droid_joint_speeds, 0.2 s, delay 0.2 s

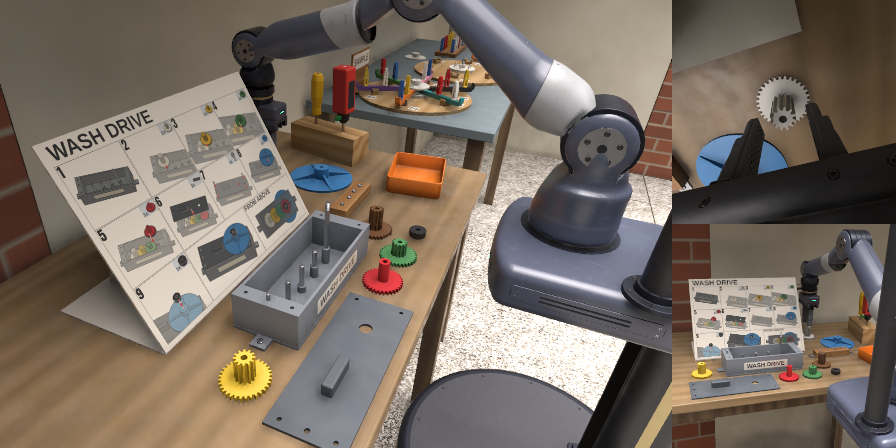R joints -2 63 44 0 73 -88, 683 22 73, 0 0 -100, 100 0 0, 44. Torso joints 496. Base. Camera 154 855 493, 33 -79 -51, -91 -41 4

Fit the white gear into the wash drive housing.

[0.00, 0.08, 0.03, 0.00, -0.11, 0.00, 0.60, 0.000, 0.000, 0.000, 0.00]
